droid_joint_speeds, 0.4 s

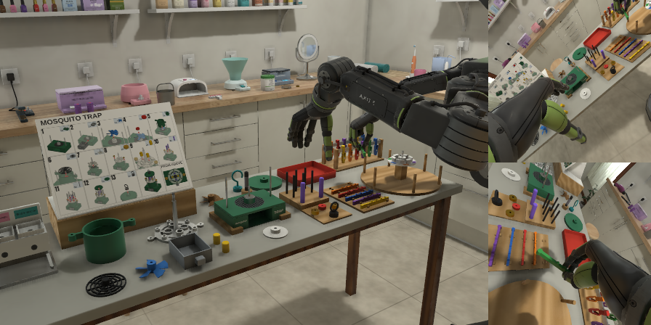R joints 83 41 -98 94 78 -42 10, 534 -104 138, -1 -1 -100, 68 73 -1, 2, tips 16 38 124, 23 55 125, 6 54 125, -10 42 56, -22 42 51. L joints 94 117 -77 122 107 -70 -15, 289 453 310, 0 -1 -100, -94 35 0, 96, tips 15 12 123, 21 -106 124, 4 -106 125, -13 -107 122, -28 -104 102. Torso joints 440. Base. Camera -386 1272 646, 71 -62 -33, -66 -75 -2

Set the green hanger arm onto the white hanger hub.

[-0.39, 0.05, 0.67, -0.55, 1.07, -0.72, -2.32, 1.00, 0.000, 0.000, 0.000, 0.000, 0.000, 0.000, 0.000, 0.000, 0.000, 0.000, 0.000, 0.000, 0.000, 0.000, 0.000, 0.00, 0.00, 0.00, 0.00, 0.00, 0.00, 0.00, 0.00, 0.000, 0.000, 0.000, 0.000, 0.000, 0.000, 0.000, 0.000, 0.000, 0.000, 0.000, 0.000, 0.000, 0.000, 0.000, -0.001, 0.000, 0.000, 0.000]
